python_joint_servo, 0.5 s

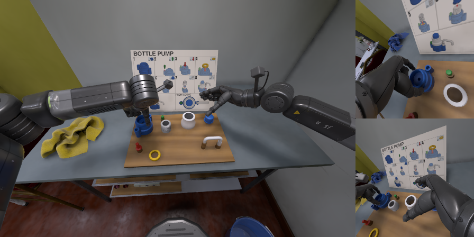R joints 86 64 -75 112 -93 33 -113, 533 -134 152, 0 82 -57, 100 0 0, 96, tips 15 -12 123, 21 106 124, 4 106 125, -13 107 122, -28 104 102. L joints 101 28 -89 104 58 -107 111, 533 128 75, 0 0 -100, -76 -65 0, 39, tips 16 -9 125, 16 -81 125, 6 -45 62, -10 -43 56, -22 -42 51. Torso joints 196. Base. Head -3 37. Camera 151 -5 462, 70 -4 -72, -5 -100 1
right.servo_j([1.504, 1.120, -1.301, 1.961, -1.615, 0.581, -1.979])
right.gripper.move(0.096)
right.move_thumb(0.015, -0.012, 0.123)
right.move_index(0.021, 0.106, 0.124)
right.move_middle(0.004, 0.106, 0.125)
right.move_ring(-0.013, 0.107, 0.122)
right.move_little(-0.028, 0.104, 0.102)
left.servo_j([1.760, 0.492, -1.557, 1.814, 1.020, -1.864, 1.939])
left.gripper.move(0.039)
left.move_thumb(0.016, -0.009, 0.125)
left.move_index(0.016, -0.081, 0.125)
left.move_middle(0.006, -0.045, 0.062)
left.move_ring(-0.010, -0.043, 0.056)
left.move_little(-0.022, -0.042, 0.051)
torso.move(0.196)
base.move(0.000, 0.000, 0.000)
head.move(-0.047, 0.652)

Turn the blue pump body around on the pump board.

right.servo_j([1.501, 1.120, -1.302, 1.959, -1.615, 0.579, -1.980])
left.servo_j([1.831, 0.490, -1.647, 1.813, 1.079, -1.803, 1.975])
left.gripper.move(0.052)
left.move_thumb(0.015, 0.000, 0.125)
left.move_index(0.015, -0.092, 0.125)
left.move_middle(0.006, -0.043, 0.069)
left.move_ring(-0.010, -0.041, 0.060)
left.move_little(-0.022, -0.041, 0.055)
torso.move(0.197)
head.move(-0.049, 0.651)
